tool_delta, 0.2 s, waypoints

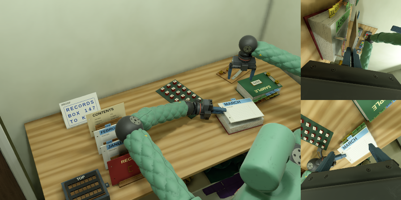R 468 1130 1331, 0 100 0, 100 0 -9, 102. L 390 1287 1234, 99 10 -1, 10 -99 2, 5. Base. Camera 1388, 0 70 72, 100 1 0

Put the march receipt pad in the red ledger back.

R499500500 L504498506498500498496 B500500500
